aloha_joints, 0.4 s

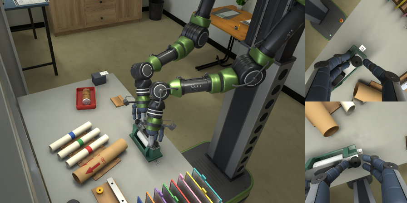R joints -13 11 75 31 -68 106, 553 -76 97, 8 -11 -99, -21 -97 9, 31, tips 0 -26 145, 12 22 146, -12 22 146. L joints -23 18 65 -34 -72 -114, 557 77 98, -13 3 -99, 79 60 -9, 30, tips 0 25 146, 12 -22 147, -12 -23 147. Torso joints 825. Base. Camera 1002 669 921, -44 -64 -63, -85 52 7
[-0.407, 0.316, 1.141, -0.601, -1.260, -1.994, 0.24, 0.000, 0.025, 0.146, 0.012, -0.022, 0.147, -0.012, -0.023, 0.147, -0.226, 0.198, 1.302, 0.549, -1.185, 1.842, 0.24, 0.000, -0.026, 0.145, 0.012, 0.022, 0.146, -0.012, 0.022, 0.146, 0.825, 0.000, 0.000, 0.000]

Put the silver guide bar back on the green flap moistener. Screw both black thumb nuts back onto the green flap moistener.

[-0.358, 0.519, 0.825, -0.476, -1.762, -1.040, 0.25, 0.000, 0.024, 0.145, 0.012, -0.023, 0.147, -0.012, -0.024, 0.147, -0.188, 0.383, 1.038, 0.519, -1.770, 0.824, 0.25, 0.000, -0.025, 0.146, 0.012, 0.024, 0.146, -0.012, 0.023, 0.146, 0.825, 0.000, 0.000, 0.000]
